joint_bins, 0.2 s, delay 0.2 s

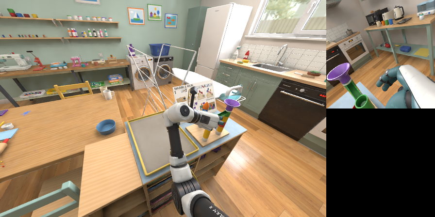R joints 36 -5 102 -77 -106 116, 465 -373 1063, 56 -63 -55, -74 -67 2, 51, tips 16 13 125, 24 80 126, 6 80 125, -10 40 66, -21 39 60. Torso joints 301. Base. Head -14 31. Camera 113 -25 1417, 79 -21 -58, -25 -97 2

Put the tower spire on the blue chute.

128 128 129 128 128 128 137 128 128 128 128 128 128 128 128 128 128 128 128 128 128 128 128 128 128 128 128 128
